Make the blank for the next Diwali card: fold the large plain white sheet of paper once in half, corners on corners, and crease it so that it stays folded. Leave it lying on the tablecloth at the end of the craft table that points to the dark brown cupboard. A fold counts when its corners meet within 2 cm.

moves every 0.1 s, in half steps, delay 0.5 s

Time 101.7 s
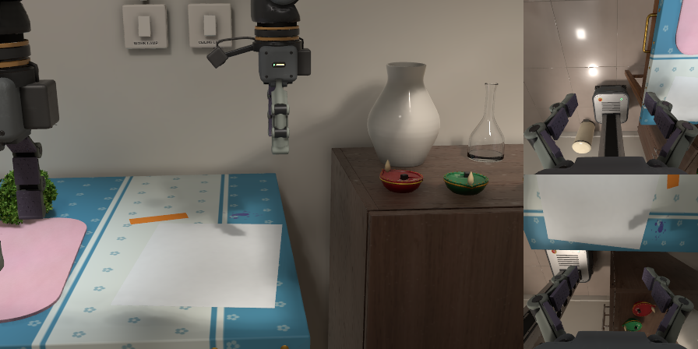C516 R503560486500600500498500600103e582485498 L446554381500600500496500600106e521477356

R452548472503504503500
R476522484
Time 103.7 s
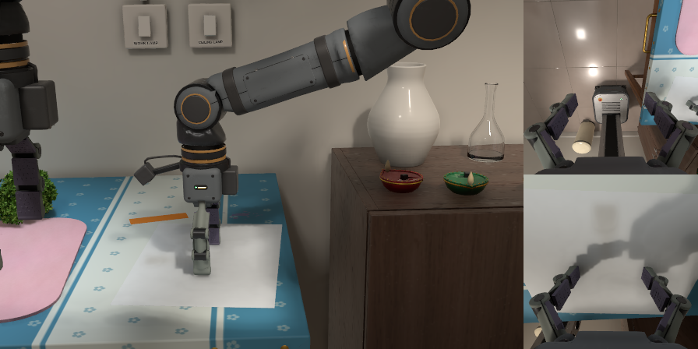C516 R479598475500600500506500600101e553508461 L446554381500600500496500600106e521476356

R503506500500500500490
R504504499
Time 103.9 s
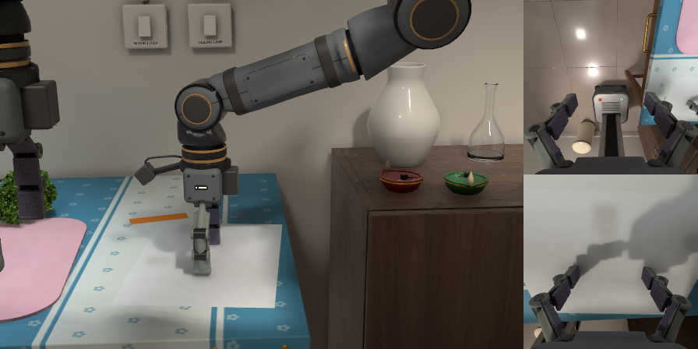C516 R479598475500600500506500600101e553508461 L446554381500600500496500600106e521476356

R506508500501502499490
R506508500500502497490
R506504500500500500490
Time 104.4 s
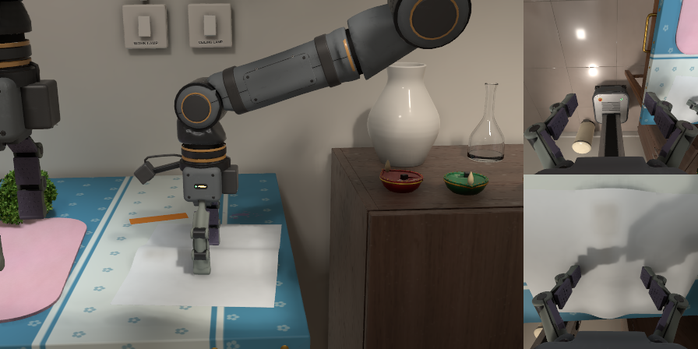C516 R479597475499600500506500600094e553508461 L447553381500600500496500600106e521476356

R508504500500500497490
R507506501500500497490
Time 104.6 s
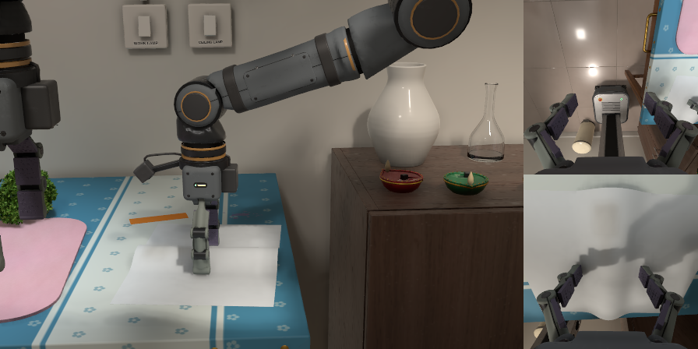C516 R479597475499600500506500600092e553508461 L446554381500600500496500600106e521476356

R508504500
R507506499500500500497
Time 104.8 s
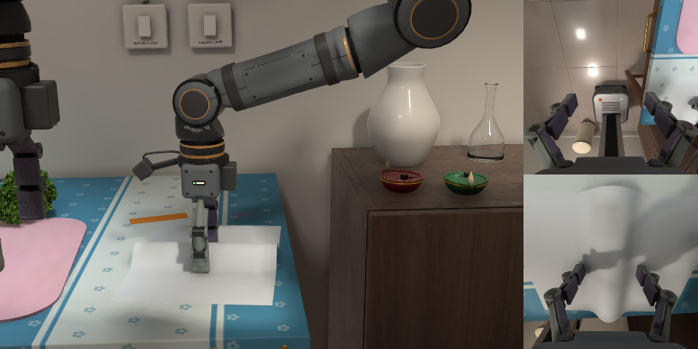C516 R479596475499600500506500600085e553508462 L446554381500600500496500600106e521476356

hold
hold
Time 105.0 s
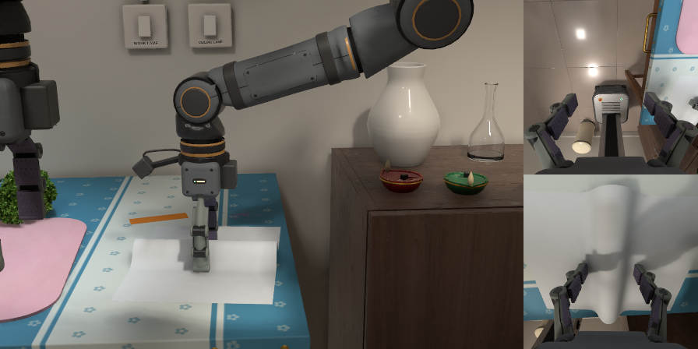C516 R479596475499600500506500600077e554508462 L446554381500600500496500600106e521476356

hold
R507506499501500499490
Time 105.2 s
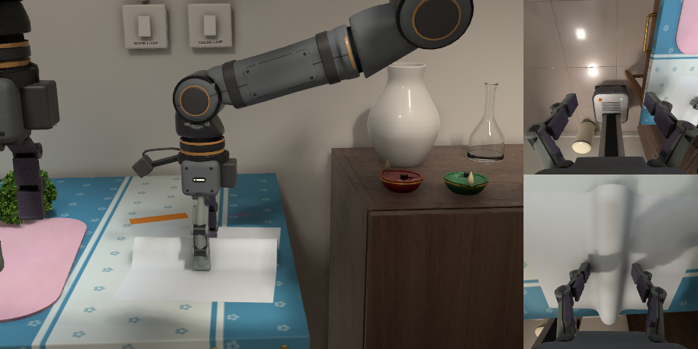C516 R479595475500600500506500600068e553508462 L446554381500600500496500600106e521476356

R507504499501500499490
R507502501499500499490
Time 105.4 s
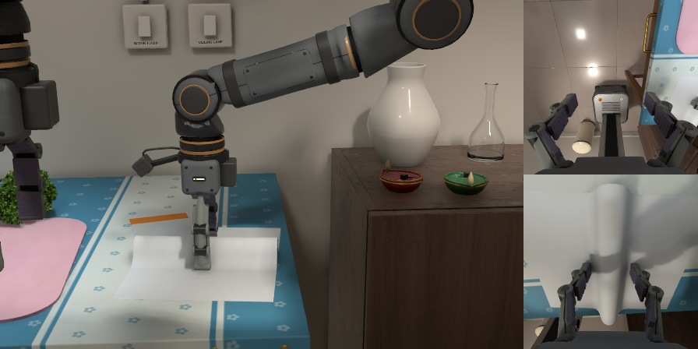C516 R479595475500600500506500600066e554508462 L446554381500600500496500600106e521476356

R507500501499502499490
R507494501501500499490
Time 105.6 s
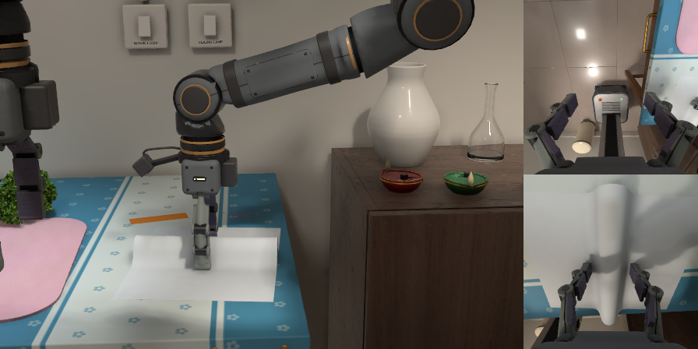C516 R479595475499600500506500600066e554508462 L446554381500600500496500600106e521476356

R506490497501500499490
R504486496500500500490
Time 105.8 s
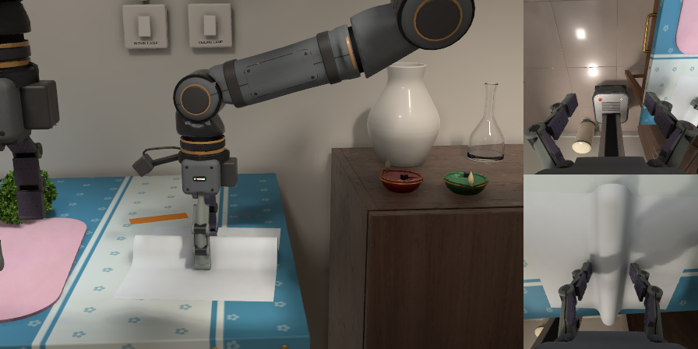C516 R479595475499600500506500600062e554508462 L446554381500600500496500600106e521476356

R503480497500500500490
R504476499500500500490
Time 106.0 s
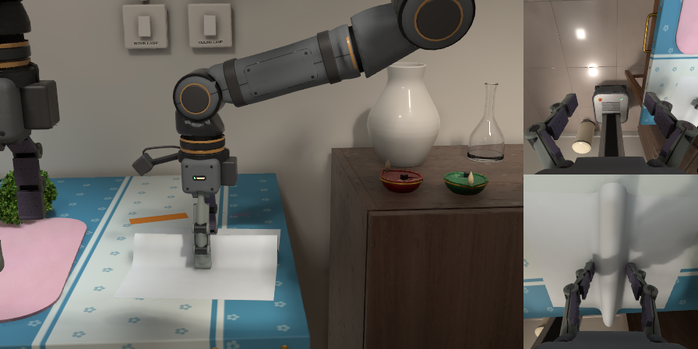C516 R479595475500600500506500600056e554508462 L446554381500600500496500600106e521476356

R504472499500500500490
R501466499500500500490
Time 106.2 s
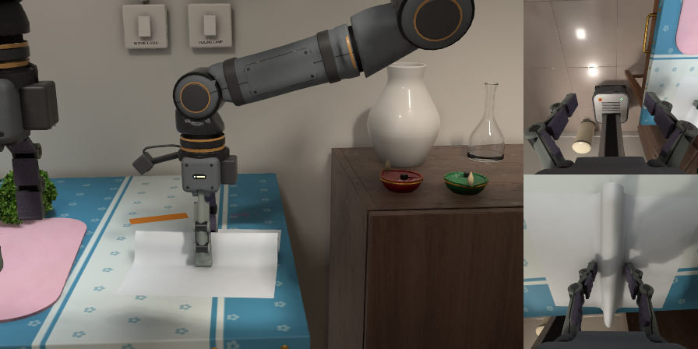C516 R479594475500600500506500600047e555508462 L446554381500600500496500600106e521476356

R501460499500500500490
R501452499508500500491
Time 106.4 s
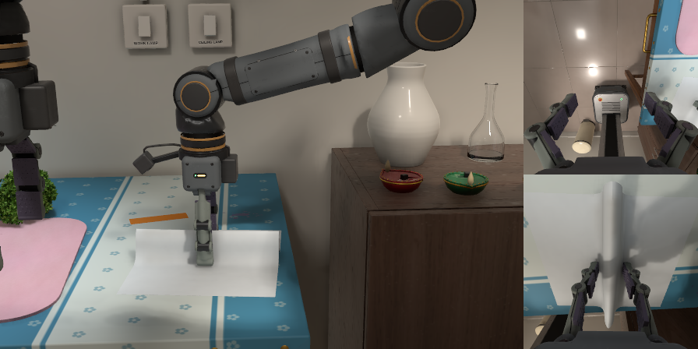C516 R479594475500600500506500600038e555508462 L446554382500600500496500600106e521477356

R503446497516500499494
R503440492525500497500
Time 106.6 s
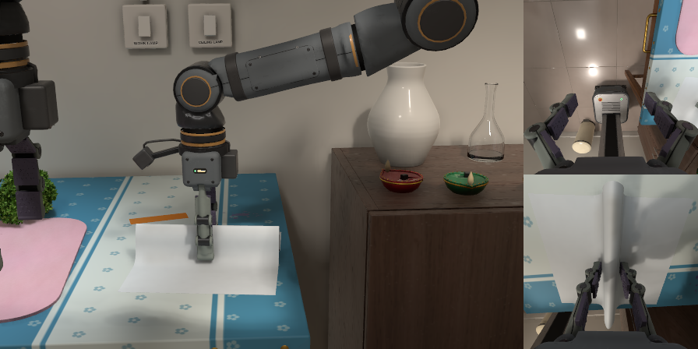C516 R480592475500600500506500600029e556508463 L446554381500600500496500600106e521477356

R501436487533500499495
R500438486538500499500
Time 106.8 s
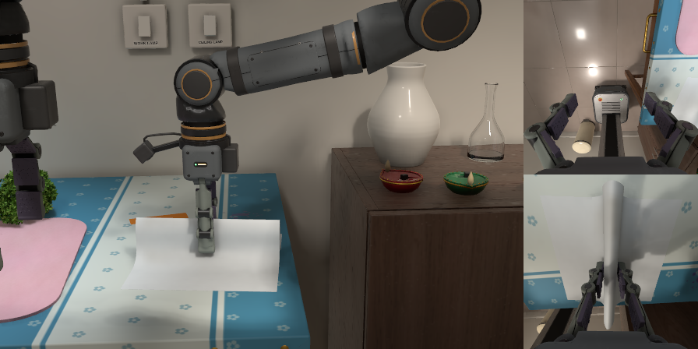C516 R480588475500600500506500600016e558508464 L446554381500600500496500600106e521477356

R501444484540500497500
R501452484541502496500
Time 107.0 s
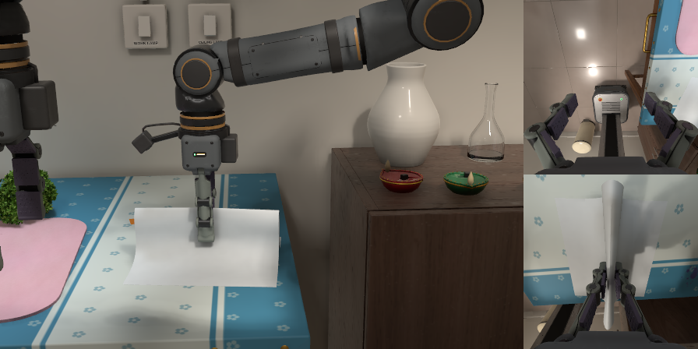C516 R479585475500600501506499600009e558508465 L446554381500600500496500600106e521477356

R501462484541502496500
R501472484540500497500
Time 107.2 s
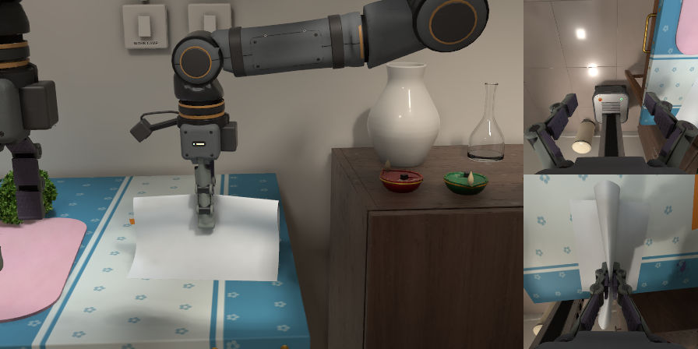C516 R480580475500600508506492600004e560509464 L446554382500600500496500600106e521476356

R500478486537500497500
R500486489527500499500
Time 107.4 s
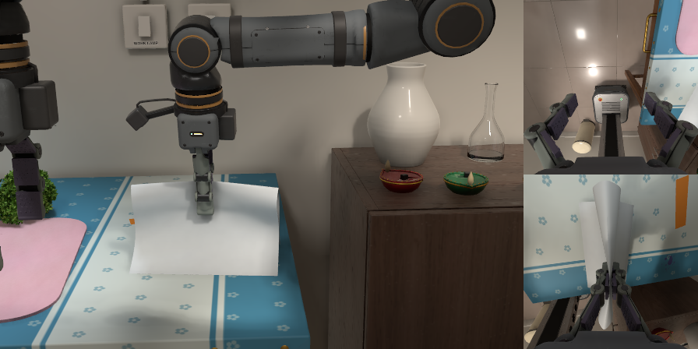C516 R479574474501598522506478597002e561511458 L446554381500600500496500600106e521476356

hold
hold
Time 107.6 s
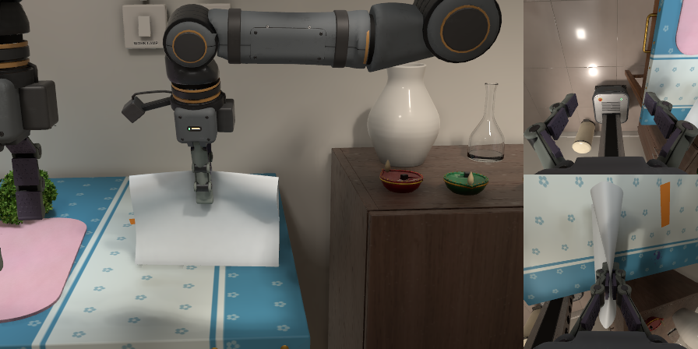C516 R480570472502594533506467594002e560513452 L446554381500600500496500600106e521476356

hold
hold
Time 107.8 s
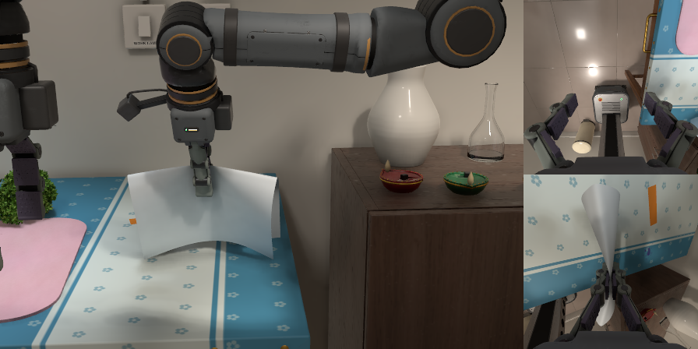C516 R479568472503591542506458591002e560513449 L446554381500600500496500600106e521476356

hold
hold
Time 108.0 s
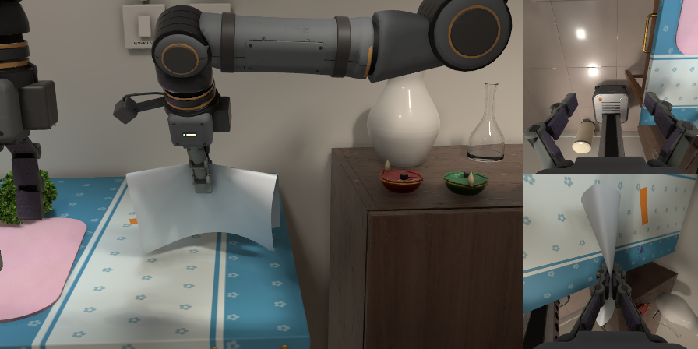C516 R479567471503587550506450586002e559513444 L446554381500600500496500600106e521476356

hold
R499518496513500499500
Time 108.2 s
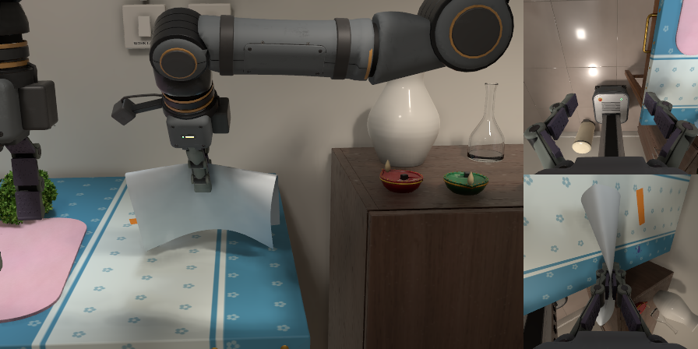C516 R479566470503585552506448585002e559513442 L446554381500600500496500600106e521476356

R493538493527500499500
R490552487533500499500
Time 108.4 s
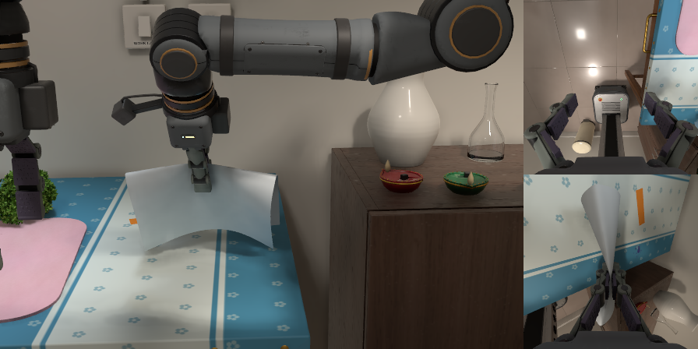C516 R479566470503585552506448585002e559513442 L446554381500600500496500600106e521476356

R490556484531498500500
R492560483525498500500
R493562484521498499500
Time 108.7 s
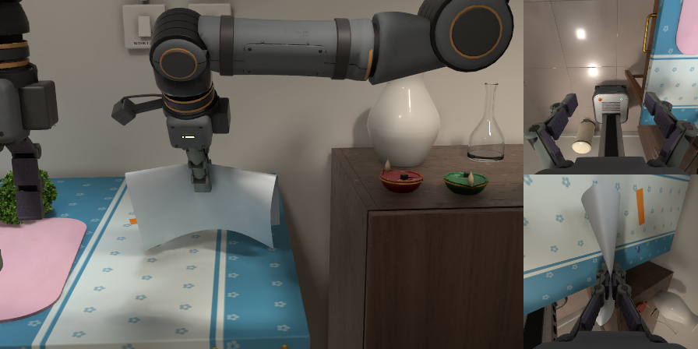C516 R479566470503585552506448585002e559513442 L446554381500600500496500600106e521476356

R496562484516498499500
R497556486511500500500
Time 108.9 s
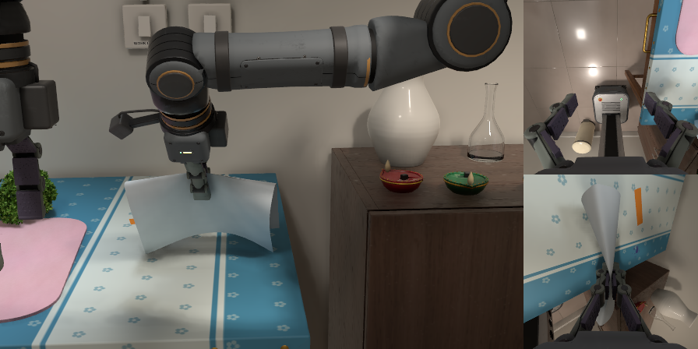C516 R478572470505578562505438578002e556513437 L446554381500600500496500600106e521477356

R500546489
R500532492501500501515
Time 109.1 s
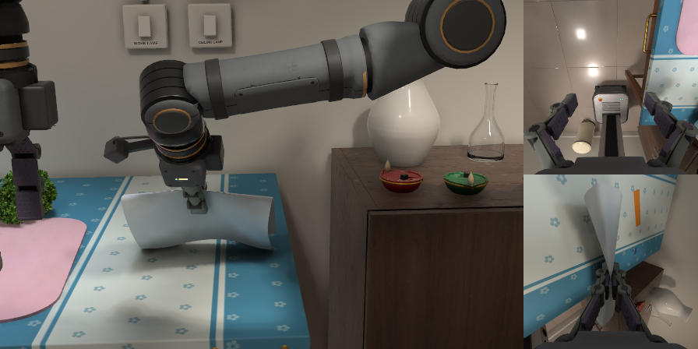C516 R477576469505574567505433574002e554512435 L446554381500600500496500600106e521476356

R504514499
R506500503497500500530
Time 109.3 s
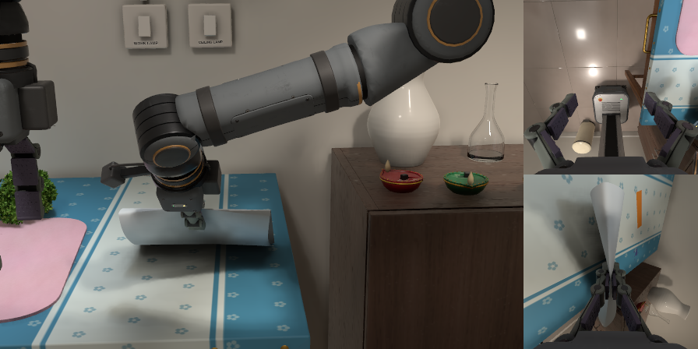C516 R476581468505569572504428569002e550510433 L446554381500600500496500600106e521477356

R504490504496500501500
R504486501493500501515
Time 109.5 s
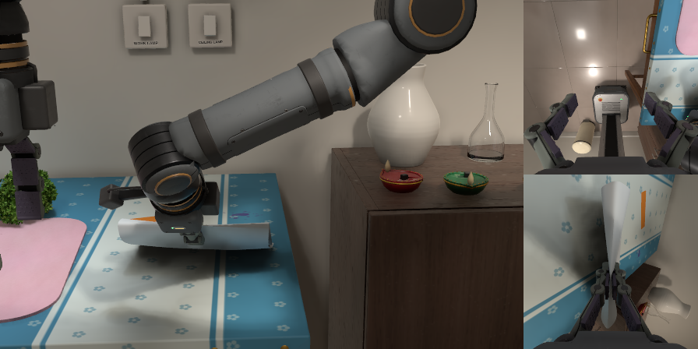C516 R476586466505567574504425566002e545508431 L446554381500600500496500600106e521477356

R503490492487500501500
R501494479479500501500
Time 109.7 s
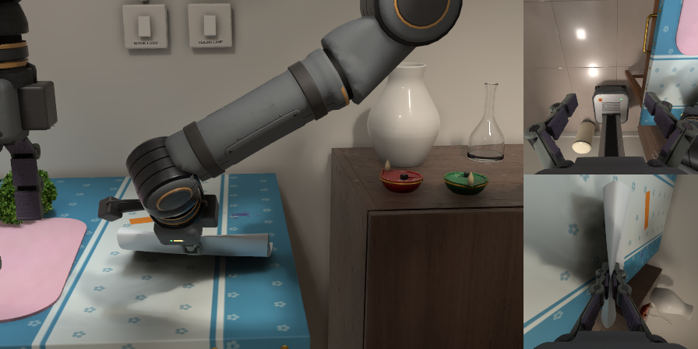C516 R476589466505566575504425566005e541506431 L446554381500600500496500600106e521477356

R501500465470500501500
R500500455463500503504
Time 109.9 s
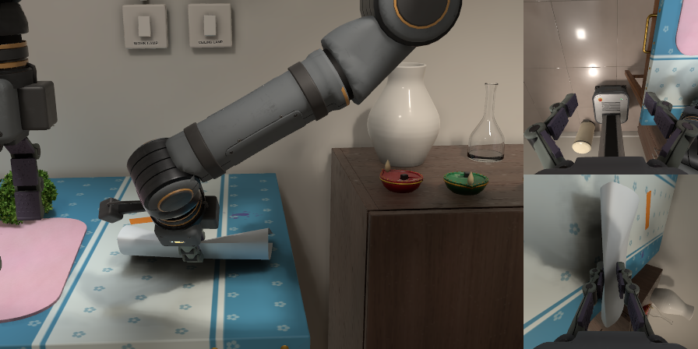C516 R476589466505567574504425566026e541506431 L446554381500600500496500600106e521477356

R501502448459504504500
R500502446456508507503
